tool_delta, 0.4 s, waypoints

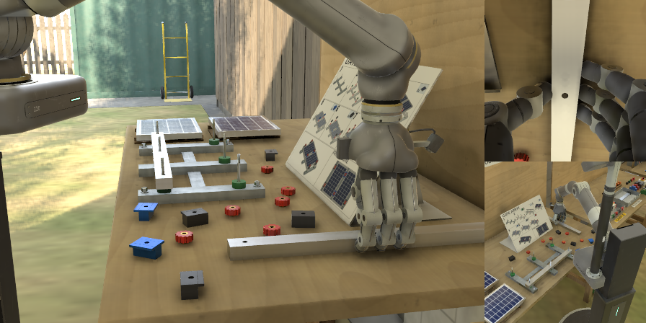R 204 324 823, 0 100 0, 16 0 -99, 27, tips 0 -26 175, 30 24 177, 0 24 178, -30 24 177. Base. Camera 348, 0 25 97, 100 1 0

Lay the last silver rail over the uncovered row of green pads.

R500500494500500500484t500524490i500487496m500486496r500487496 B500500500
